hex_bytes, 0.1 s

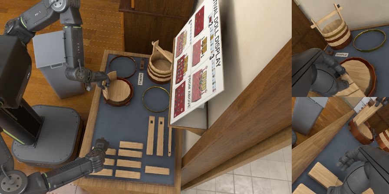R -151 1133 292, 0 100 0, 8 0 100, 39, tips 12 14 105, 20 65 105, 5 65 105, -9 34 55, -18 33 50. L -139 1016 578, 16 98 -14, -74 3 -67, 2, tips 12 -31 105, 20 -45 106, 5 -46 105, -9 -35 47, -18 -36 43. Base. Camera 1183, 6 89 46, 100 -6 0

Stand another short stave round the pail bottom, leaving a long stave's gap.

7FF7FD8288008008008388008008008008008008008008008008008008008008007F47FA812800800800FFF800800800800800800800800800800800800800800800800800800
